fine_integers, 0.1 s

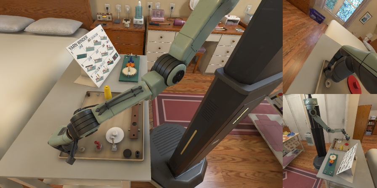R 55 668 37, 0 0 -100, 62 79 0, 3, tips 20 40 148, 21 73 150, 8 52 87, -13 49 77. Base. Camera -282 526 630, 62 -35 -70, -45 -89 5
5537,66814,3659,10222,29699,14,330,1993,4045,14827,2129,7333,15006,818,5237,8706,-1330,4854,7730,0,0,0

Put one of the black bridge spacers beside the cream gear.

5536,66829,4140,10221,29699,17,0,2086,5200,14500,2314,6209,14668,817,5240,8319,-1331,4854,7393,4,-5,-2
